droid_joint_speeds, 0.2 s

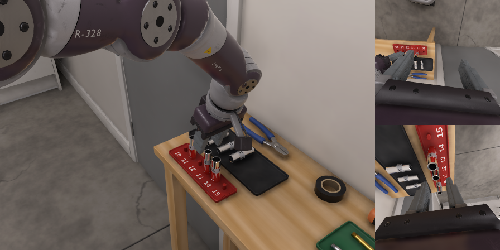R joints -24 68 26 41 32 43 -97, 527 110 99, -5 38 -93, -99 -14 -1, 36. L joints 13 18 13 114 0 35 -13, 398 268 304, 0 0 -100, 0 100 0, 94. Torso joints 895. Camera 232 -436 607, 33 73 -60, 90 -43 -3

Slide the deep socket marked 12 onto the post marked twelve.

[-0.01, 0.37, -0.12, -0.24, 0.01, -0.01, 0.00, 0.61, 0.00, 0.01, 0.00, -0.01, 0.00, 0.00, 0.00, 0.00, 0.000]
